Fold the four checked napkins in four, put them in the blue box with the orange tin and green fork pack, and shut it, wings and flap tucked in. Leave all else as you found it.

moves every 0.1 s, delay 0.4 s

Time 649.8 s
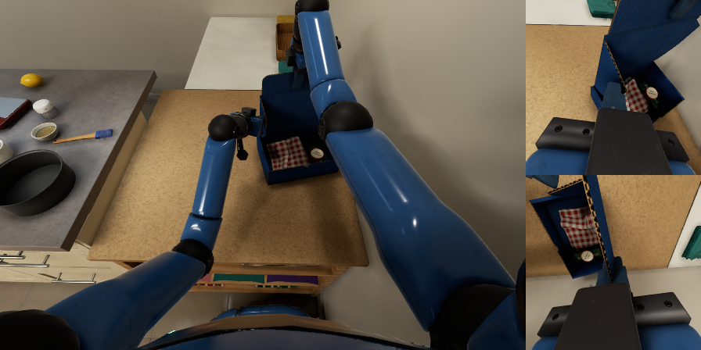C554 R529609423497598517479483596006e542575337 L498627402543551574589488457000e458637290 E497554

L493497499486496491500
L493496499486496491506
L493496499487496490500
L494496499487496490503
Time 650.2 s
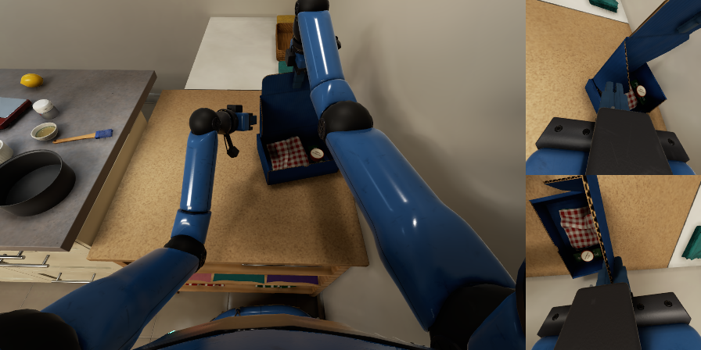C554 R529609423497598517479483596006e542575337 L494626401549557566587466464003e455634295 E497554

L495495499486496490500
L496494499486497490500
L496495499487497490500
L496495499487496490504
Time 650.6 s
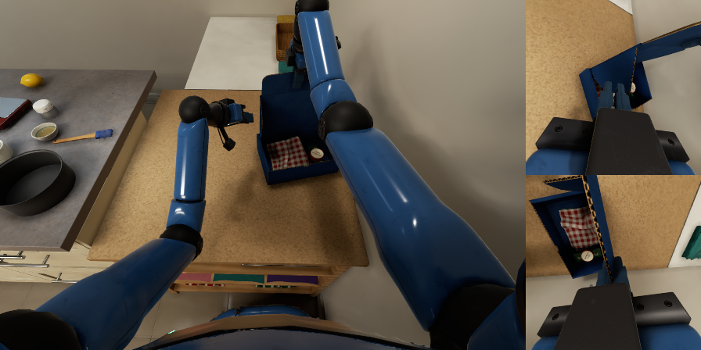C554 R529609423497598517479483596006e542575337 L491624400554562557583448479010e453631300 E497554

L497494500486496490500
L497494500486496490500
L497494500487496490500
L497495500487496490504
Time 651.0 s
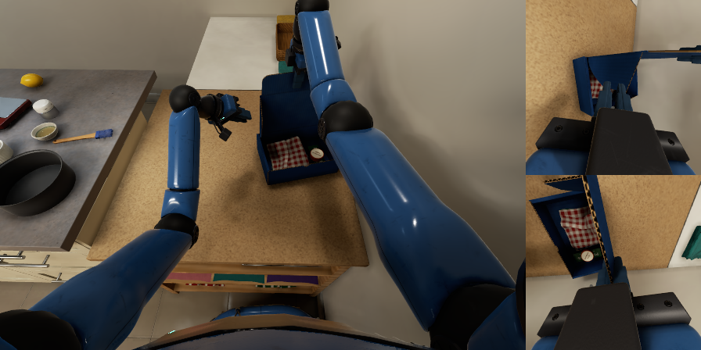C554 R529609423497599517479483596006e542575337 L489622400561564547574433496014e450627305 E497554

L497494500487497490500
L498494500486497490500
L498493500486496491500
L498493500487496491505
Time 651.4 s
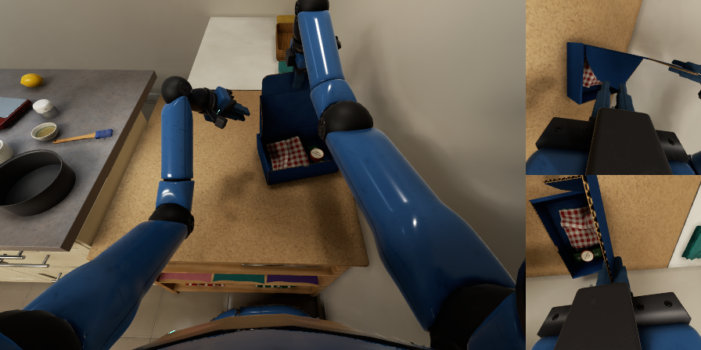C554 R529609423497599517479483596006e542575337 L488619400568563538562423515018e448623309 E497554

L498493501487496490500
L497494501487496490503
L497494501487496490500
L497493502486496490500
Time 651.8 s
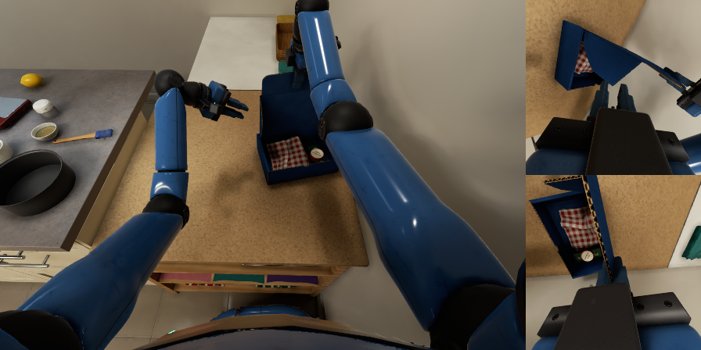C554 R529609423497599517479483596006e542575337 L487617400575559529549420535023e445619312 E497554

L498493503486496490500
L498493503487496490505
L497493503487496490500
L497493503487496490503
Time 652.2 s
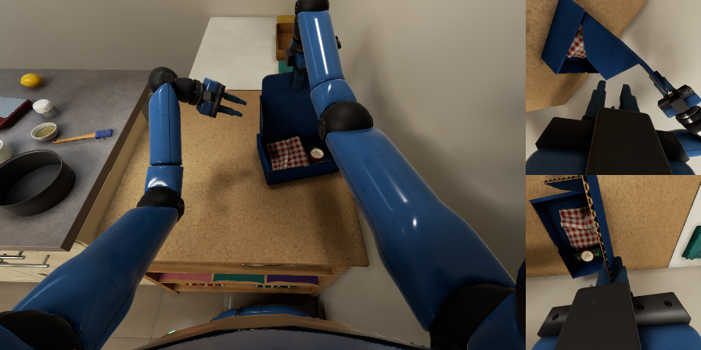C554 R529609423497599517479483596006e542575337 L486614401582552522534423555026e443615315 E497554

L498492504487496490500
L498492505487496490500
L498492505487496490500
L498492505487496490505
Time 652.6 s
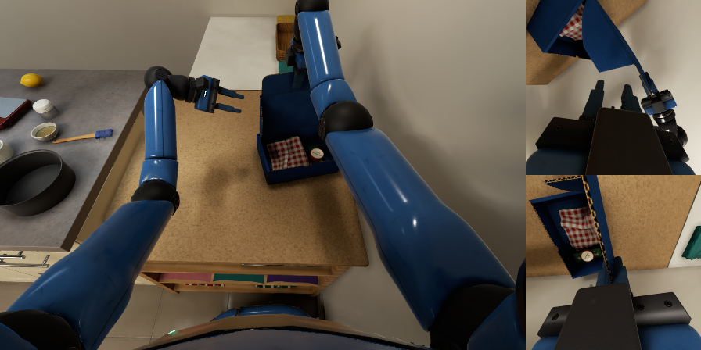C554 R529609423497599517479483596006e542575337 L485611402589543517519432571034e440612317 E497554

L498492505486497490500
L498493505486497490500
L498492506487496490500
L498492506487496490504
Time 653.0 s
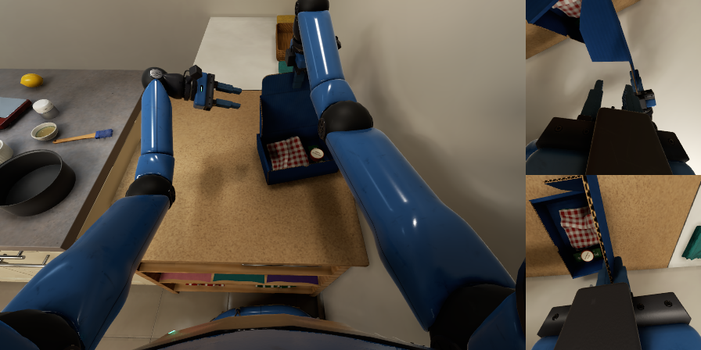C554 R529609423497599517479483596006e542575337 L484607405593532515505447585039e438609319 E497554

L499493506488496491500
L499494505490497493500
L499495504493498495500
L499496502496498497500
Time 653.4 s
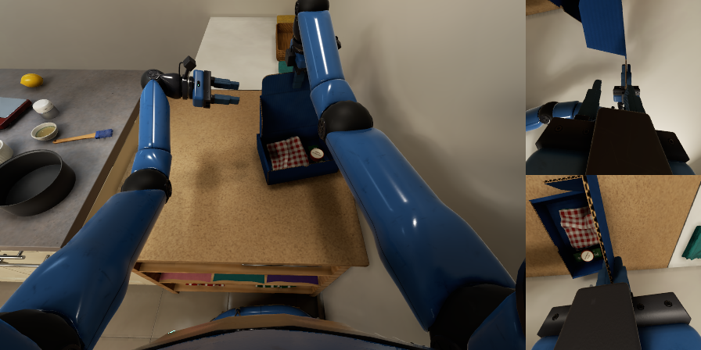C554 R529609423497599517479483596006e542575337 L483604407597520514493466594043e437606321 E497554

L500498501498499498500
L500500500
hold
hold
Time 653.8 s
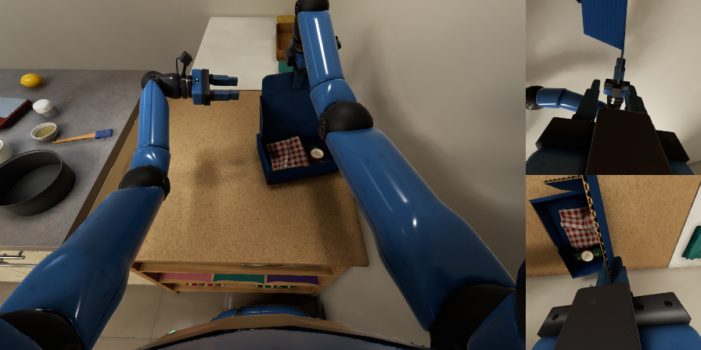C554 R529609423497599517479483596006e542575337 L483602409598514516487478597043e437606321 E497554

hold
R499500500
R498500499
R496500498501501500500
R495500498
R496500498501501501500
R495501497502501501500
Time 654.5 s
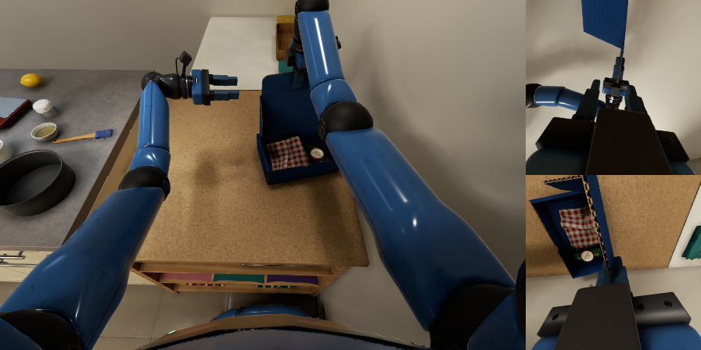C554 R529609423497598517479483596006e542575337 L483602409598514516487479597043e437606321 E497554

R495500497502502500500
R495500497501502500500
R495500498501501500500
R495501498501501501500
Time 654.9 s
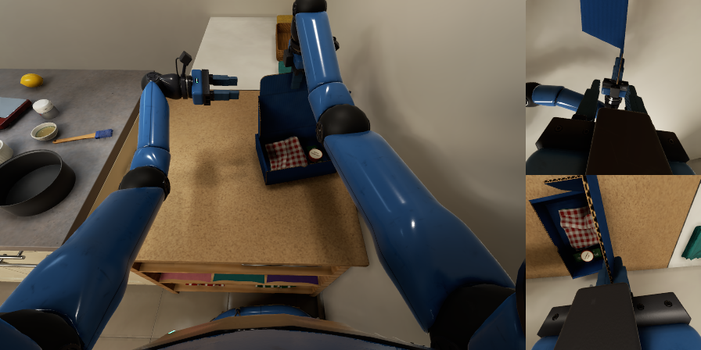C554 R528609422497598518480481596006e541579336 L483602409598514516487479597043e437606321 E497554

R495501497502501501500
R495501497502502500500
R494501497
R494501498501501500500
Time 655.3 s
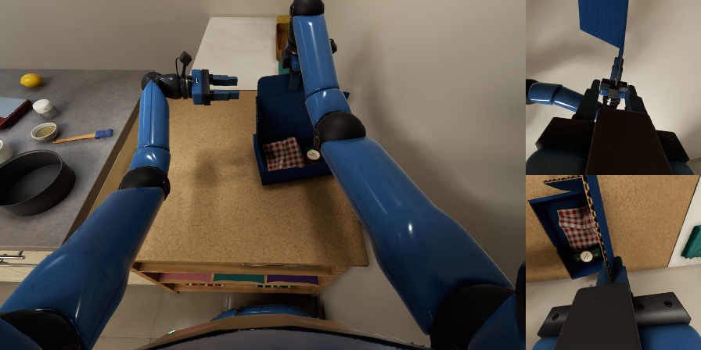C554 R526609421497598520482480596006e540581336 L483602409598514516487479597043e437606321 E497554

R495501498501501500500
R495501497501502501500
R496501497
R495501498502501500500
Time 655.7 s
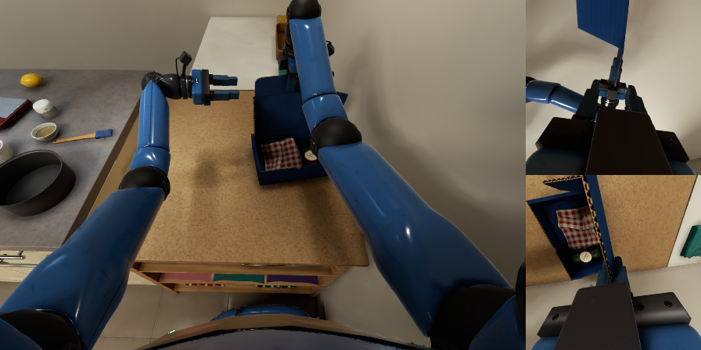C554 R523609420497598522484478596006e539584335 L483602409598514516487479597043e436606321 E497554

R494501498502501500500
R494501497
R494501497501501501500
R495501498501502501500
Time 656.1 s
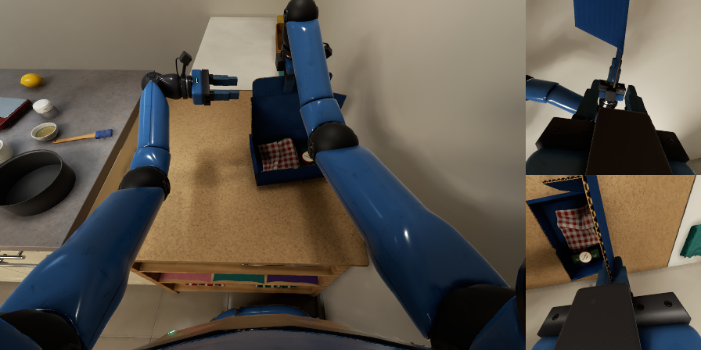C554 R522609418497597523485477596006e537586334 L483602409598514516487479597043e436606321 E497554

R496501498501502500500
R497501499
R498501499501500500500
R498501499
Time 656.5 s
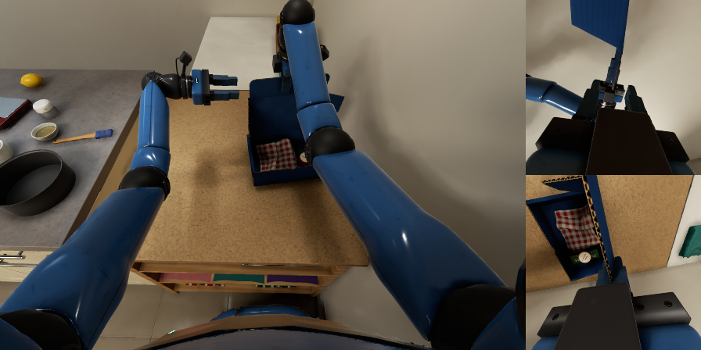C554 R519609417497597525487475596006e536588333 L483602409598514516487479597043e437605321 E497554

R498501500
hold
hold
L502500501
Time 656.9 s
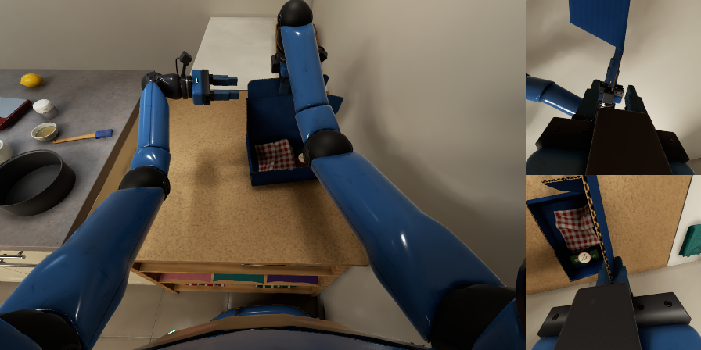C554 R518609417497597526487474596006e536590332 L483602409598514516487479597043e436606321 E497554

L504501501500500500497
L508501502
L511502502499500500494
L514502503
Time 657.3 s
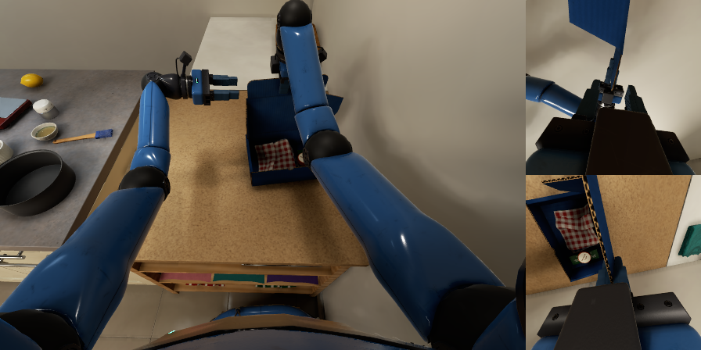C554 R518609417497597526487474596006e536589333 L483602409598514516487479597043e437605322 E497554

L516502503500500500490
L516502503
L516502503500500500492
L516502503
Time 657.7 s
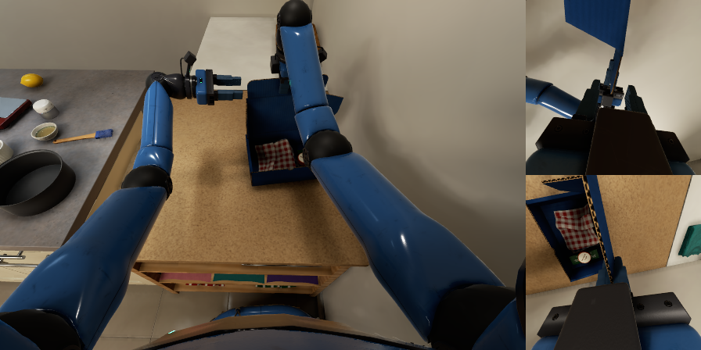C554 R518609417497597526487474596006e536589333 L487603410598514516487479597043e439605322 E497554

L515502504500500500497
L514502503
L512501502
L509501502
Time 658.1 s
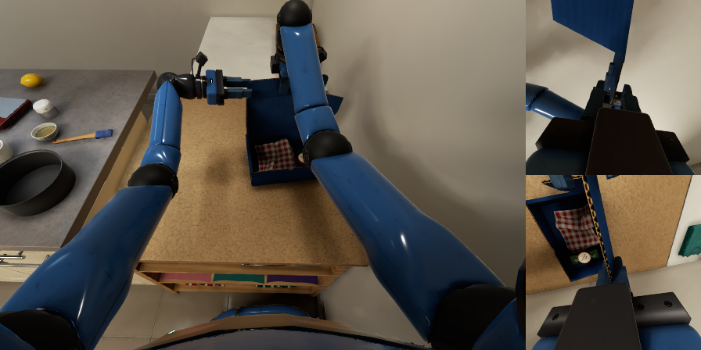C554 R518609417497597526487474596006e536589333 L495603411598514516487479597030e443604323 E497554

L506501502
hold
hold
L499500500499500500473
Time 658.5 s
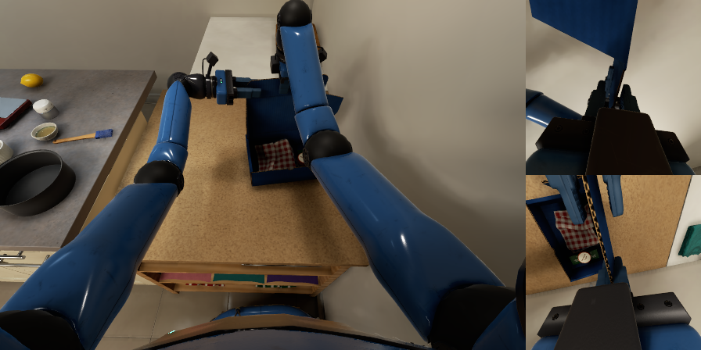C554 R518609417497597526487474596006e536589333 L501604412598514516487479597027e445603324 E497554

hold
hold
hold
hold
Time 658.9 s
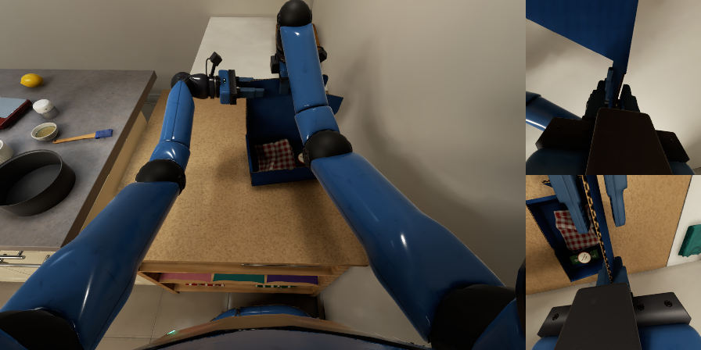C554 R518609417497597526487474596006e536589333 L502604413598514516487479597027e446602324 E497554

hold
hold
hold
R500500500500500500500
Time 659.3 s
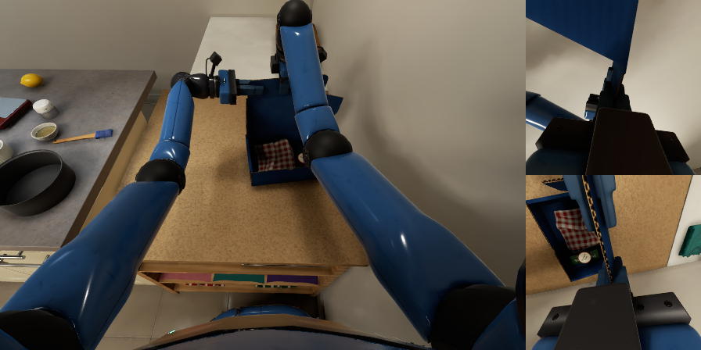C554 R518609416497597524488476596006e536589333 L502604413598514516487479597006e446602324 E497554

hold
hold
hold
R500500500500500500500
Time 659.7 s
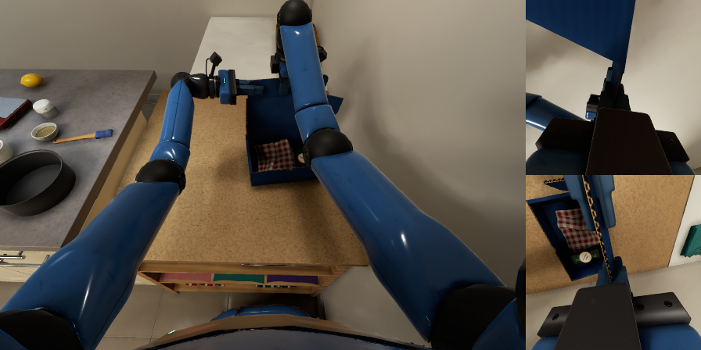C554 R518609416497597523488477596006e536588333 L502604413598514516487478597006e446602324 E497554

hold
hold
hold
R500500500501500500540
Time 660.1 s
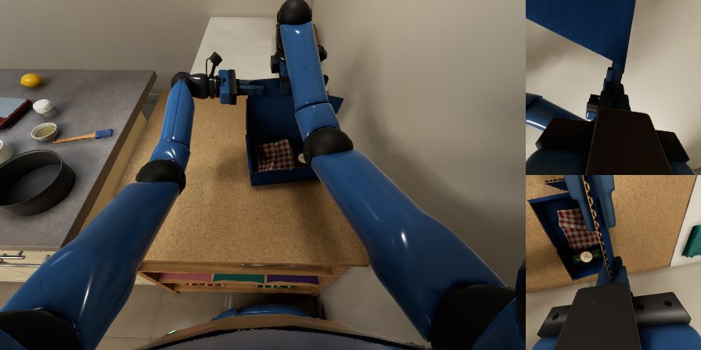C554 R518609416497597522488478597006e536587333 L502604413598514516487479597006e446602324 E497554

R500500500501500500540
R500500500501500500540
R500500500501500500540
R500499500501500500540
R499499500501500500540
R499499500500500500540
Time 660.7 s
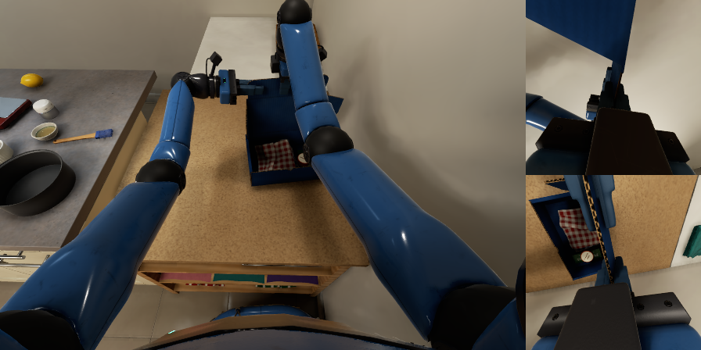C554 R519609416497597522488478597023e536587333 L502604413598514516487480597006e446602324 E497554

hold
hold
R500500500
R500500500501500500500
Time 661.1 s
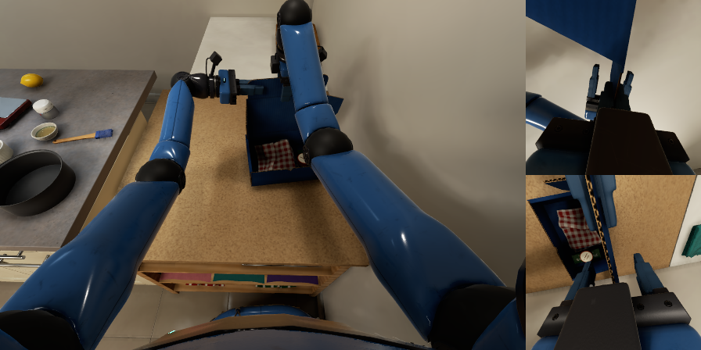C554 R518609416497597523488477597080e536588333 L502604413598514516487480597006e446602324 E497554

R500500499505500501500
R500499497509501502500
R502498492511502502500
R503495489512502502500
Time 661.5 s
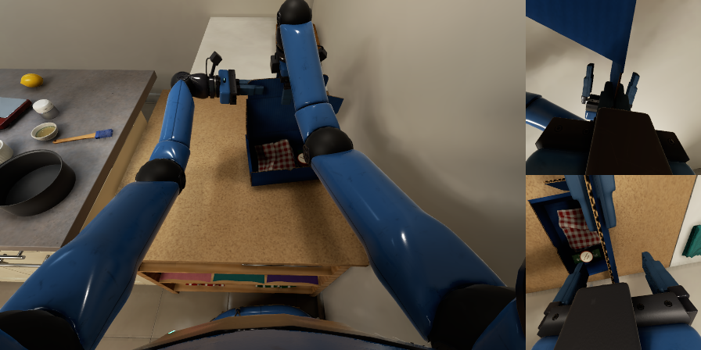C554 R518609416497597523488477596092e536588333 L502604413598514516487480597006e446602324 E497554

R502491487513503503500
R502487485514505505500
R502481484513508507500
R501479485511510508500
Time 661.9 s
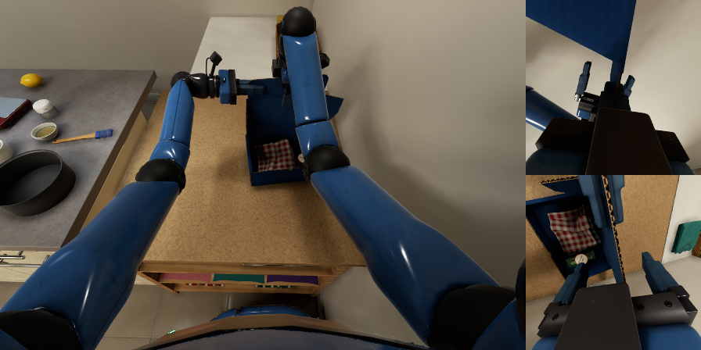C554 R519608413495592539491461592092e537601327 L502604413598514515488480597006e446602324 E497554

R500485487508511508500
R500492488506512509500
R501497487503513510500
R501500487502513510500
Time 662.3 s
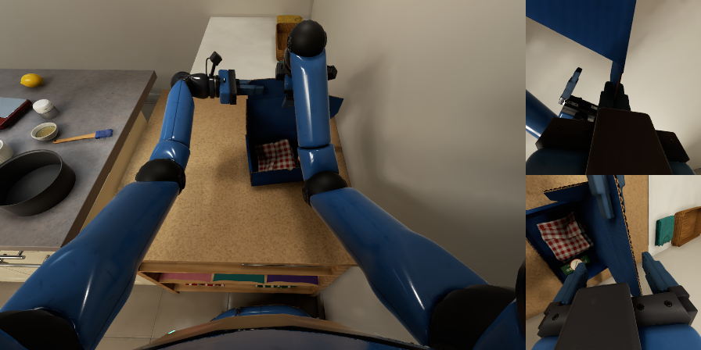C554 R520600406492582557506443582092e537612321 L502604413598514515488480597006e446602324 E497554

R501501488501513510500
R500501489501514510500
R500501492501514510500
R500502494501513511500
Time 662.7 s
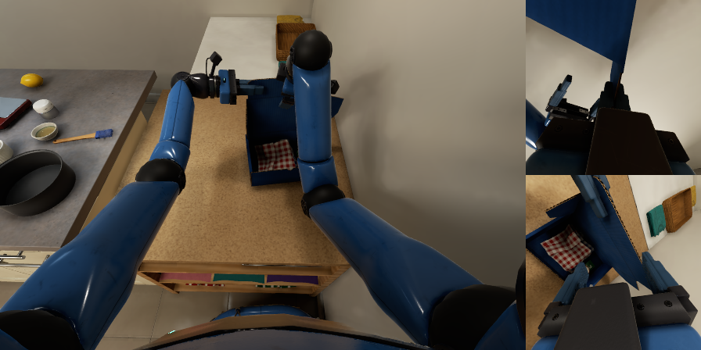C554 R520598401492576564530440574092e537617317 L502604413598514516487480597006e446602324 E497554

R502501495500513511500
R504502496500513511500
R507504497500513511500
R509505498499513511500
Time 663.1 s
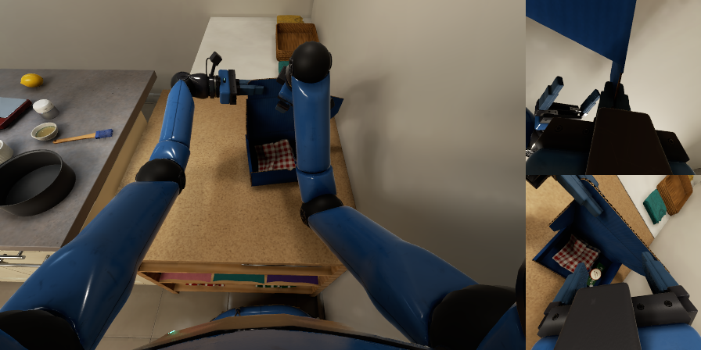C554 R521599397494574567554446565092e537621313 L502604413598514516487480597006e446602324 E497554

R510504498499513511500
R512505498500513511500
R514506498500513511500
R515506499499513511500
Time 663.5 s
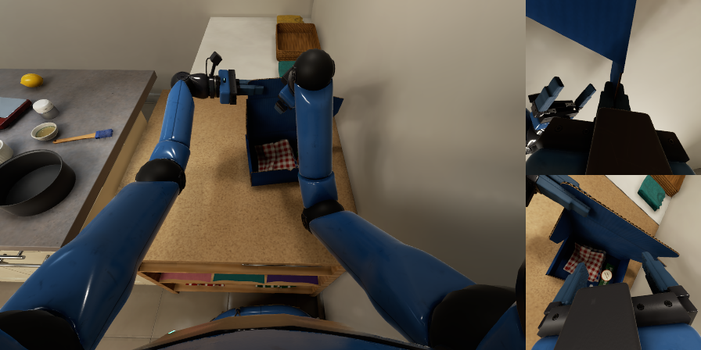C554 R524600395495573568574458552092e538623312 L502604413598514516487480597006e446602324 E497554

R515507499499513511500
R516507499500513511500
R517507499500513511500
R517507499500513511500
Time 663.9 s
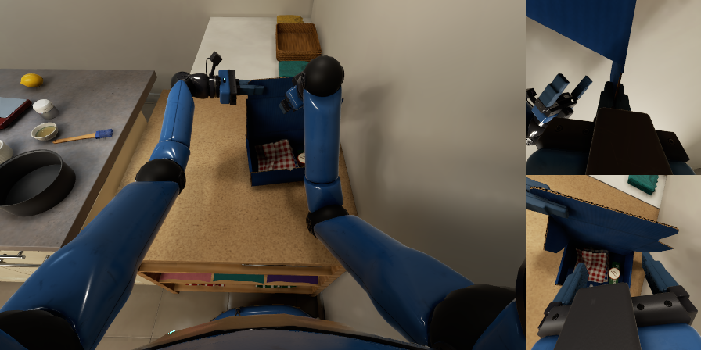C554 R529603394496573568589472535092e542625310 L502604413598514516487480597006e446602324 E497554

R516507500500513511500
R515506500499513511500
R515506500499513511500
R514505500500513511500
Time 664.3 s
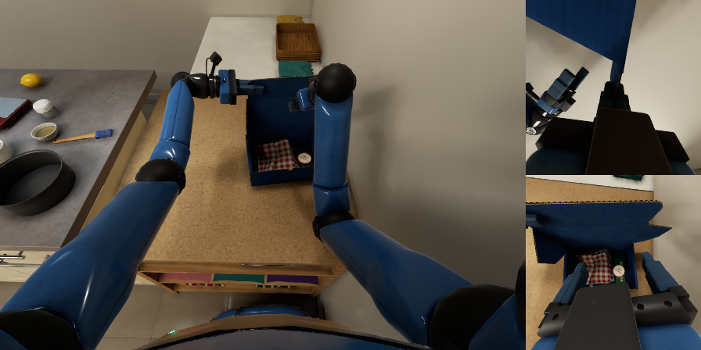C554 R537606394497572569598489516092e546628307 L502604413598514516487480597006e446602324 E497554

R513505501500513511500
R511504501500513511500
R511504502500513511500
R511503503499513511500
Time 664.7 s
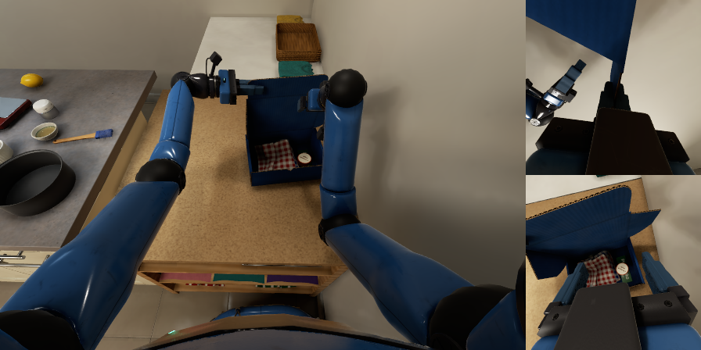C554 R544609394499573569600506496092e549630306 L502604413598514516487480597006e446602324 E497554

R512503504499513512500
R512502504500513512500
R511502505500513511500
R511502507500513511500
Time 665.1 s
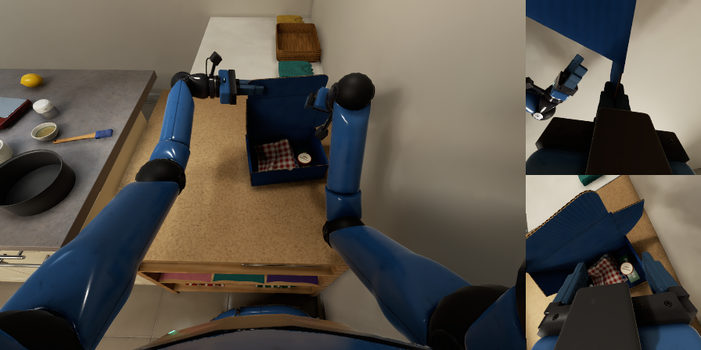C554 R549611395500573568594523476092e552630305 L502604413598514516487480597006e446602324 E497554

R511502508500513511500
R511502508500513511500
R510502508500513511500
R510502509500513511500
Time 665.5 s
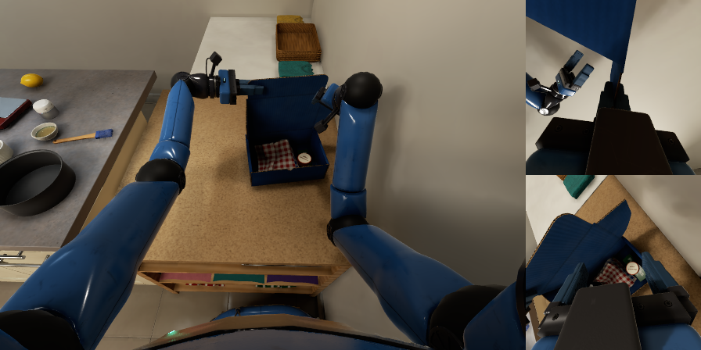C554 R554612397501573568582539457092e554630306 L502604413598514516487480597006e446602324 E497554

R509503509499513511500
R509503510499512511500
R508503511500512511500
R508504511500513511500
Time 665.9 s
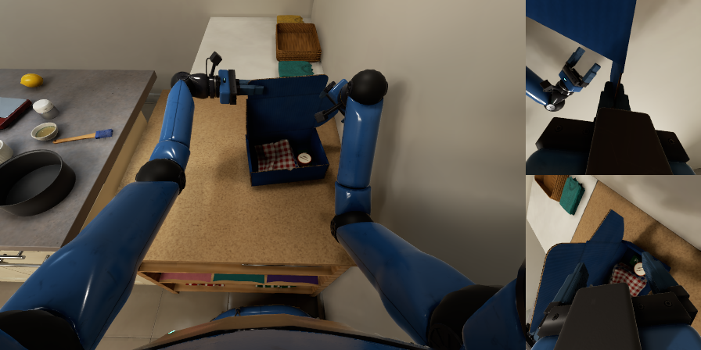C554 R559613401502574568563552442092e556629308 L502604413598514516487480597006e446602324 E497554

R507505510500513511500
R506506511500513512500
R505508513500513512500
R504511514500513511500
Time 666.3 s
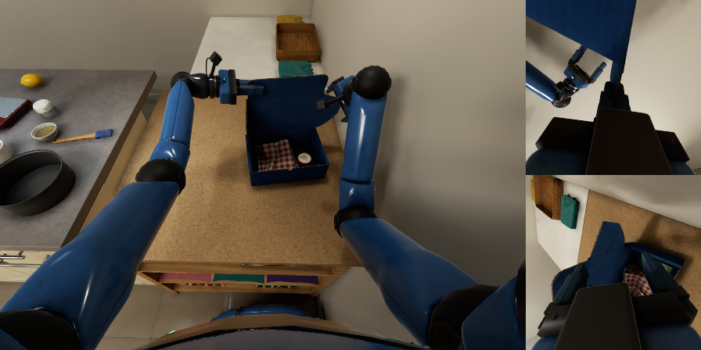C554 R563615406502575567541560431092e558627310 L502604413598514516487480597006e446602324 E497554

R503515514500511509500
R502516514501509508500
R501512511501507506500
R501508506500505504500
